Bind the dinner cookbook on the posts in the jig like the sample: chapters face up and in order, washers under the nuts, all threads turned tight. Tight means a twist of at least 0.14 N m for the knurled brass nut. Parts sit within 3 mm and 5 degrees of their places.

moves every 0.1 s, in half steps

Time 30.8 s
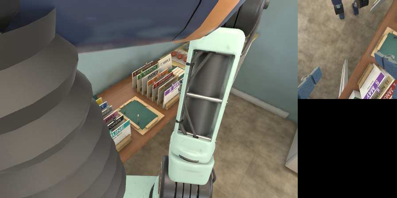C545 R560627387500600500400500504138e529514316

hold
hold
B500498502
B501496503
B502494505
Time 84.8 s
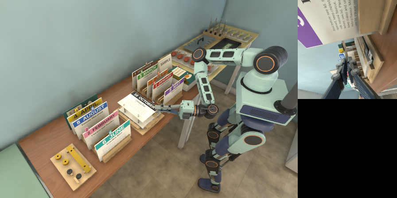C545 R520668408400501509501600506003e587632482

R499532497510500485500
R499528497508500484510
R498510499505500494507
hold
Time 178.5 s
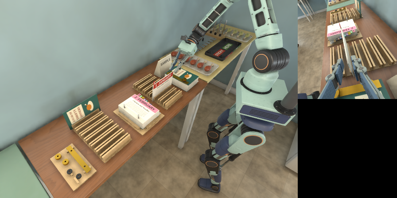C545 R547648473446562443427500569024e623534479

R487522486
R493512492
hold
hold
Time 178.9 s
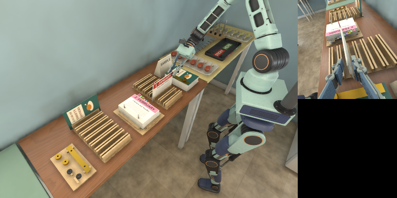C545 R545651471446562443427500569024e621536481

R502500501500500500476
hold
hold
hold
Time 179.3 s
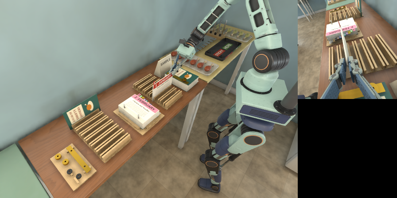C545 R545651472446562443427500569003e621536481

hold
hold
hold
hold
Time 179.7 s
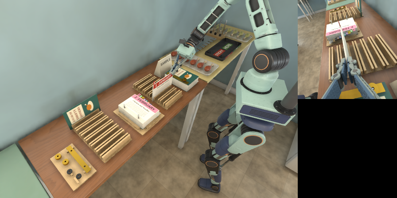C545 R545651472446562443427500569003e621536481

R500474500
R499448502
R498428499e518460460
R497420496e521460459
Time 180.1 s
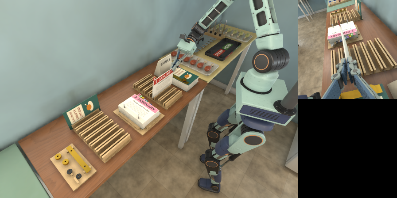C545 R545642472446562443427500569003e624530475

R494432490490506502500e518472469
R490454479479512501500
R487476473471518499500
R484488469469520500500
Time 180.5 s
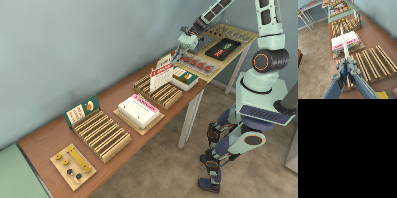C545 R543631468442555441433509574003e626526471

R483500464469522500500
R483508460469522500500
R482512457469522500500
R481514459469522500500
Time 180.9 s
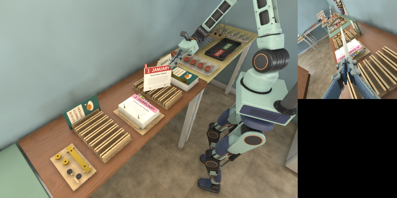C545 R539632459432541440446527580003e626530475

R481516459469520500500
R480520456469520500500
R480522456470522498500
R480520456471522499500
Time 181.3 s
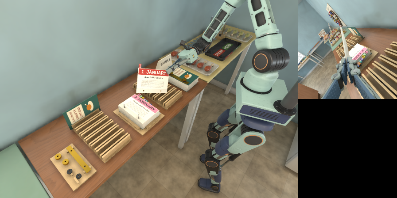C545 R534636450422528444459546579003e624537483

R481520454469522500500
R481522454469520500500
R480522456469520500500
R478520455469520500500
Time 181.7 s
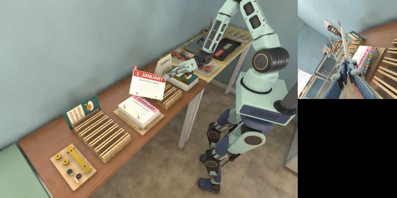C545 R530641440414516452472564572003e620549492

R479522453469522500500
R481520454471522499500
R481520454470522498500
R482520457469520500500e463602524
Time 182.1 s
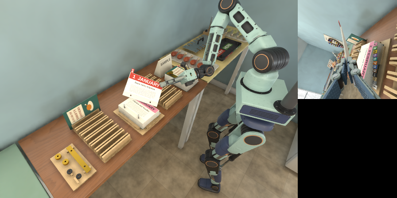C545 R525645431407507465484579559003e611567498

R483522455469520500500
R484520456469520500500
R487518455469520500500
R489516456470522501500
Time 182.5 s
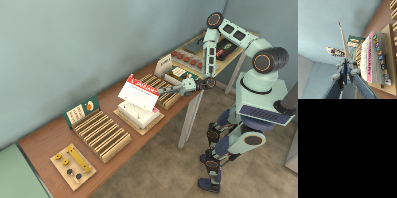C545 R522650421402501479492591541003e602591500

R493518458469522500500
R493518461469520500500
R494518463469520500500
R494520468470520501500
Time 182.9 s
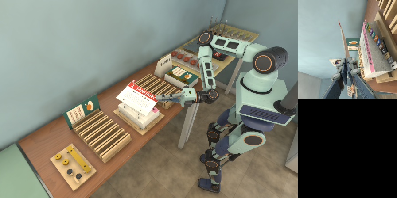C545 R520654412400499495498598519003e594616494

R495528475472520501500
R498530483475518501500
R500524491482510500500
R502518496491504500500
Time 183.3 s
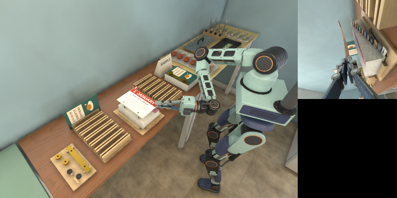C545 R520660408400499508499600501003e592634486

R500510500
R500506500
hold
hold
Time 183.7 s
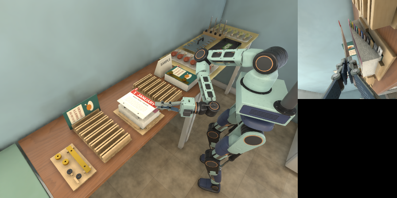C545 R520661408400499509499600500003e592635485

hold
R502502501
R502506501
R502510501
R500514500502502501500
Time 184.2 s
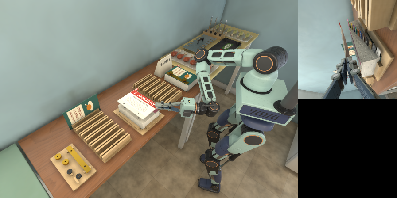C545 R520663408400499509499600500003e593635485

R500512500505502496500
R500506500509500491500
R498500499514500487500
R499498497517500484510
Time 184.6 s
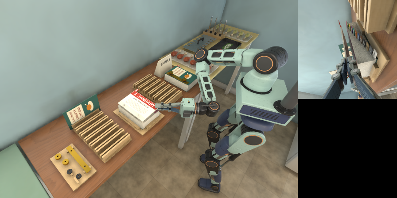C545 R520664408401505510506600507003e592634485

R499498497512500490507
hold
hold
hold
hold
